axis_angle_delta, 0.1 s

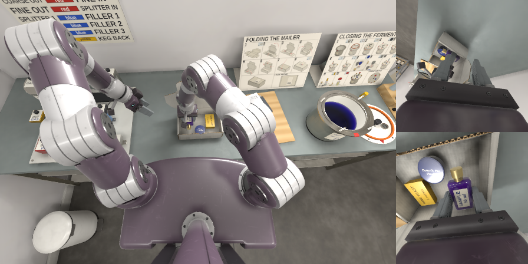R 435 51 67, 10 -1 -100, -6 100 -1, 47. L 409 231 211, 8 -42 -90, 87 48 -15, 50. Base. Head 0 66. Camera 2 2 867, 40 0 -91, 0 -100 0

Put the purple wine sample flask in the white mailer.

right position: 0.0 0.0 -3.4; rotation: 0.60 -0.76 0.22 0.5; gripper: 4.1
left position: 0.0 0.0 0.0
base: 0.0 0.0 0.0
